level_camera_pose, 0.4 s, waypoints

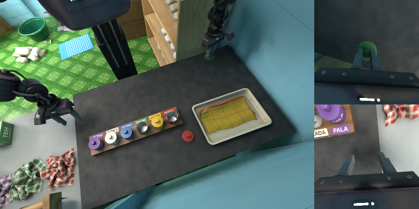R -442 581 202, 5 98 -20, -96 0 -26, 60. L 248 619 589, 7 99 -10, -83 0 -56, 17. Base. Camera 693, -7 91 42, 100 8 0
R389645301505598480404500474060 L562655397507599490417500444017 B500500500

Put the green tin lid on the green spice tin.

L534646370505599489408500460010
